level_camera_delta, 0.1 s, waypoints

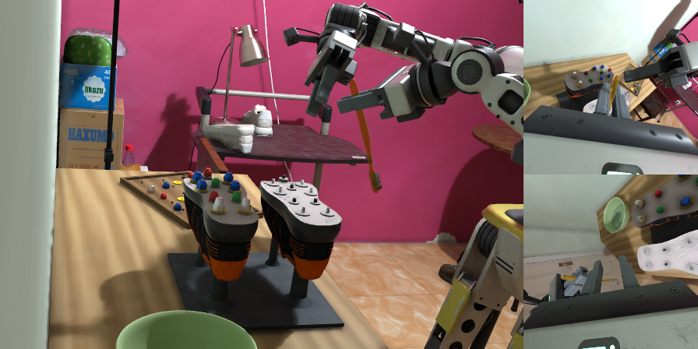R 119 191 1113, -21 63 -75, -25 71 66, 30. L 158 174 1033, -74 41 53, 48 -23 85, 7. Base. Camera 1350, 3 28 96, 99 -12 0

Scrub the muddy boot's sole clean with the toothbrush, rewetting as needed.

R516496490497490515500 L489487492509488490493 B500500500
